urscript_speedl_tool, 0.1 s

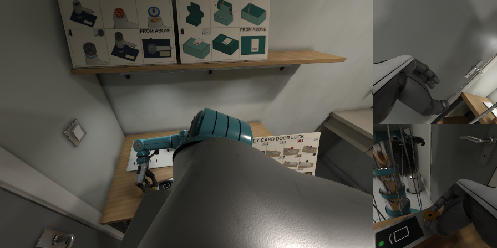R -166 648 262, 53 79 -31, -50 0 -87, 9, tips 14 30 124, 15 62 124, 6 45 63. L -158 607 -320, -10 18 98, 99 1 10, 38, tips 15 -20 124, 21 -74 125, 4 -74 125. Base. Head -76 40. Camera 1557, 0 65 76, 100 0 0

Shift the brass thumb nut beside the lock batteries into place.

speedl(in_tool([0.007, 0.000, 0.005, -0.32, 0.00, 0.41]), a=5) # right
rq_move(255) # right
set_thumb([0.000, 0.000, 0.000]) # right
set_index([0.000, 0.000, 0.000]) # right
set_middle([0.000, 0.000, 0.000]) # right
speedl(in_tool([0.000, 0.000, 0.000, 0.00, 0.00, 0.00]), a=5) # left
rq_move(152) # left
set_thumb([0.000, 0.000, 0.000]) # left
set_index([0.000, 0.000, 0.000]) # left
set_middle([0.000, 0.000, 0.000]) # left
set_base([0.000, 0.000, 0.00])
set_head([0.00, 0.00])
